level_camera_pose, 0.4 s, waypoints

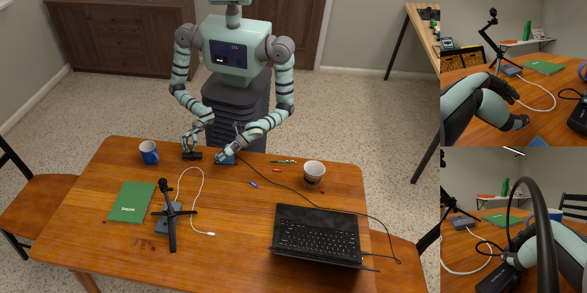R -185 1094 1114, 6 65 -76, -93 -24 -28, 2, tips 17 32 104, 17 45 104, 4 49 106. L -51 1069 1042, -68 72 16, 38 16 91, 29, tips 13 -18 104, 18 -59 105, 3 -60 105. Base. Camera 1151, -3 69 72, 100 4 0
R454773529506565424407476472002t500500500i500500500m500500500 L487767510432572516538516591029t500500500i500500500m500500500 B500500500

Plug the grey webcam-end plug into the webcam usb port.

R454774529506565424407476472000t499517493i500490496m500492497 B500499500
